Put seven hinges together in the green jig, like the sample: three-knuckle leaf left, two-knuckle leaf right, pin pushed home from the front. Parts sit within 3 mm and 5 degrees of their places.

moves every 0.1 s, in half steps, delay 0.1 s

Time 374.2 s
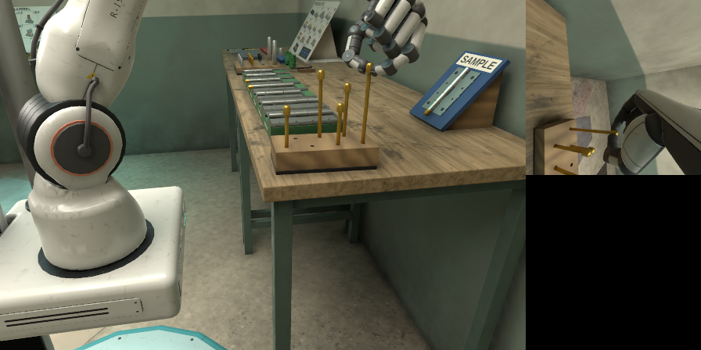C525 R544529411453579461564500423000t524551654i526579656m509561593r486558583l470558575e468463398

hold
R500486500m500502498r499502499
R500472500
R500460500
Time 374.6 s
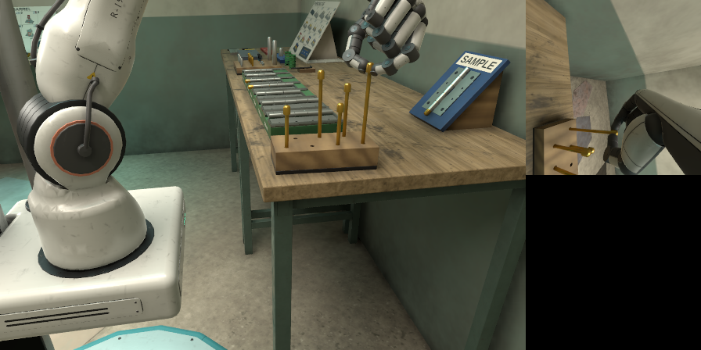C525 R544527410453579461564500423000t524552654i526579656m509563589r486560580l469559573e468463397

R500456504502500498500
R501458512503502490500
R499468522507506480500
R496482536512508465500
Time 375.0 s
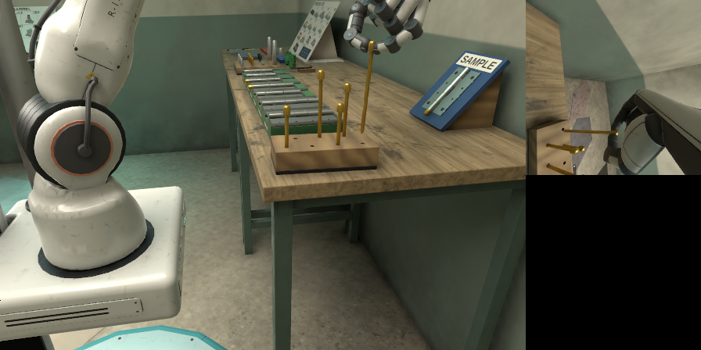C525 R544519412456581462563498422000t524552654i526580656m509564589r486560580l469559573e467462397

R493494548515508453500
R487504557517510447500
R481514561517512443500
R468522568519512441500
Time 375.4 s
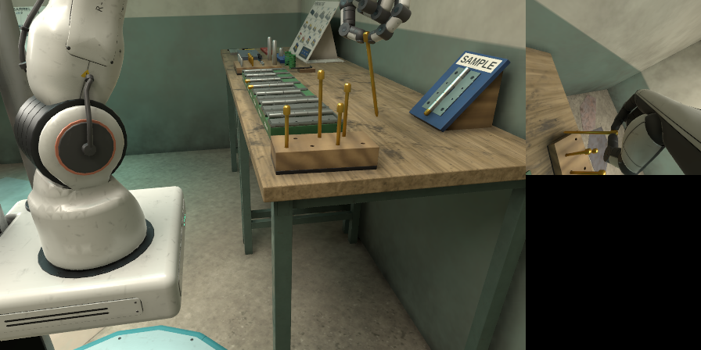C525 R544518422481595473556488418000t524552654i526580656m509564589r486560580l469559573e458458394

R456528573519510445500
R442532575519510447500
R432538576517510449500
R426540574515510455500
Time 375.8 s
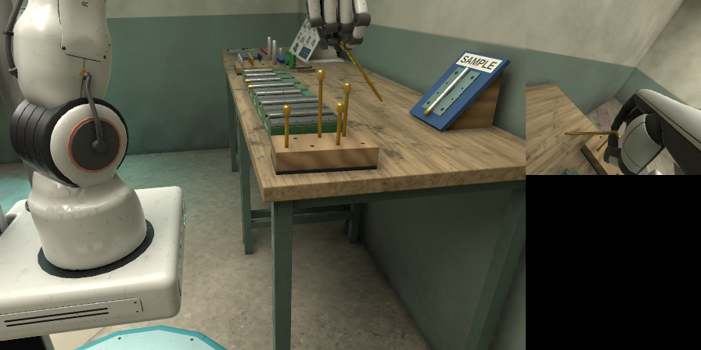C525 R537524438522597486541478411000t524552654i526580657m509564589r486560580l469559573e447455391

R422542573516508459500
R420544569514506465500
R418544565512506471500
R415544563510506473500
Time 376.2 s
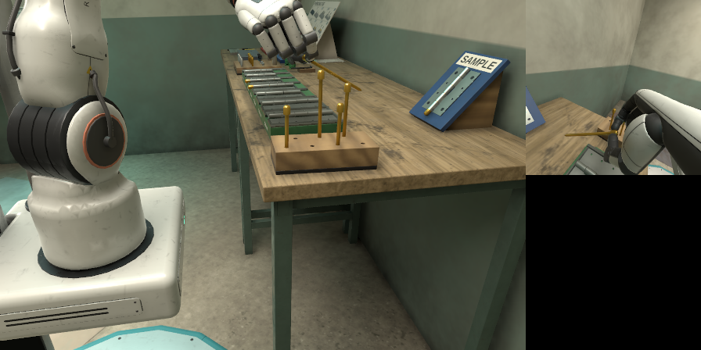C525 R522532454552585493527476407000t524552654i526580657m509564589r486560580l469559573e443456396

R415544561509506475500t503511494r500501499
R413546557509506477500
R413544555509506477500
R409544551509504477500
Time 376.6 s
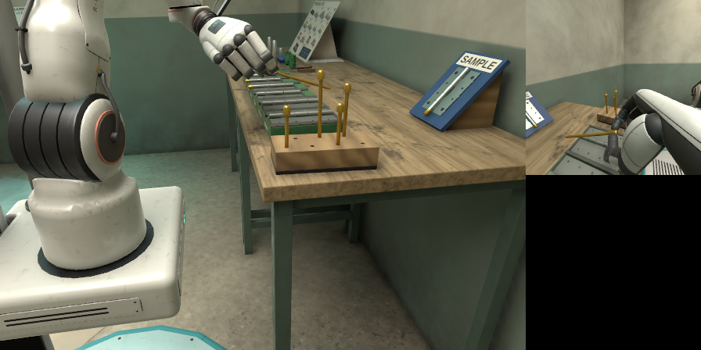C525 R502542469570572495517478404000t525552653i526580657m509564589r486561580l469559573e437462413

R409542547509504479500
R404544540509504479500
R404542532507504482500
R401538520505502486500
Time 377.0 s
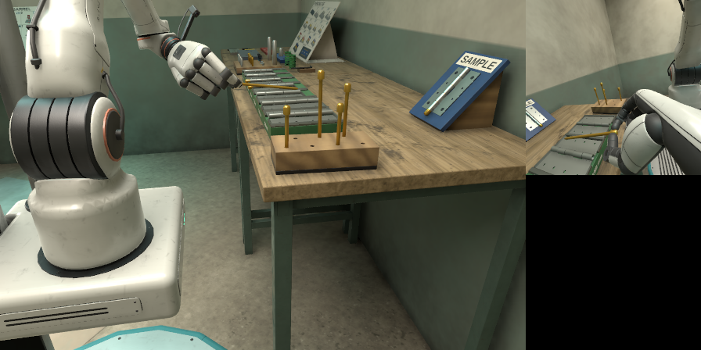C525 R484550478580560497511480403000t525552653i526580657m509564589r486561580l469559573e431469424

R402534508505502490500
R412532495504502492500
R431528486502502496500
R463526488t502510496i503487493
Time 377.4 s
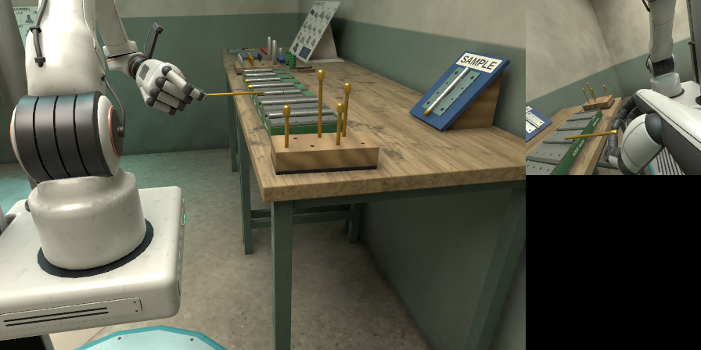C525 R463557480586551497507483402000t525552653i526580657m509564589r486561580l469559573e421476431

R492526492
R506516498500500502500
hold
hold
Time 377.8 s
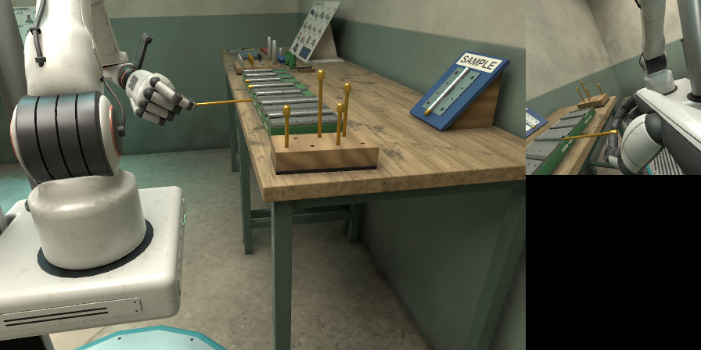C525 R458562479586550497507483402000t525552653i527580657m509564589r486561580l469559573e418478433

hold
hold
hold
R504500498
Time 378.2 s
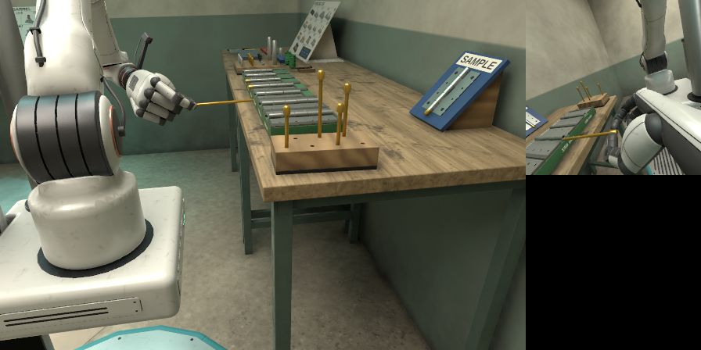C525 R458562479586551497507483402000t525552653i527580657m509564589r486561580l469559573e418478432

hold
hold
R502498498
hold
hold
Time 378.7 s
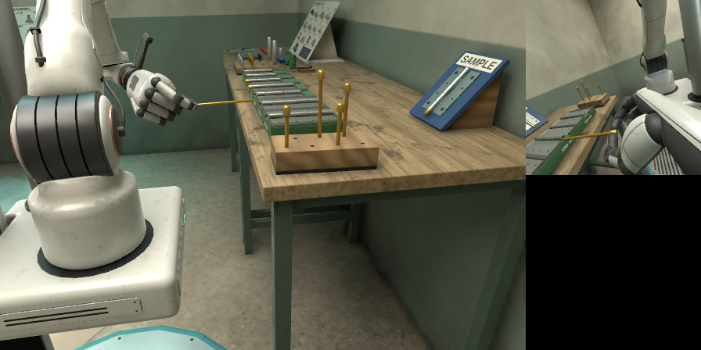C525 R458562479586551497507483402000t525552653i527580657m509564589r486561580l469559573e418478432

hold
hold
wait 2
R502502500500506500500
R504502502500510498500
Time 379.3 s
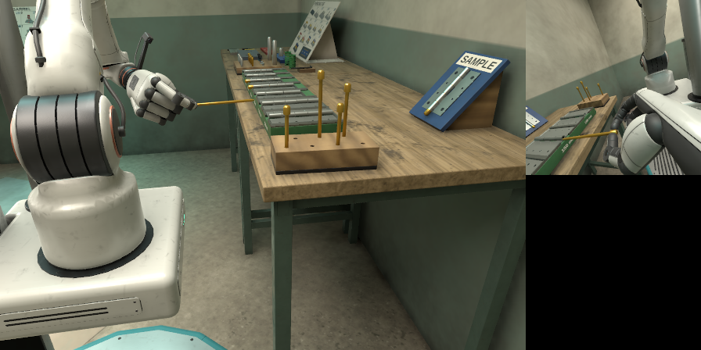C525 R458561479586551497506483402000t525552653i527580657m509564589r486561580l469559573e418478432

R504504504500512498500
R504502502502512500500
Rt503510497i501486492
R504500500500502500500
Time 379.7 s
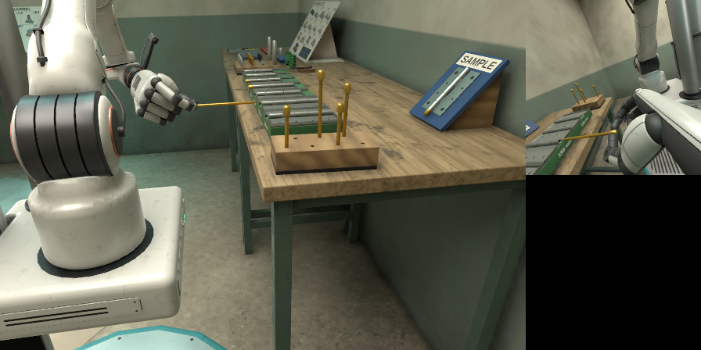C525 R459562479586551489497483401000t525552653i527580657m509564589r486561580l469559573e420481435

hold
hold
hold
hold
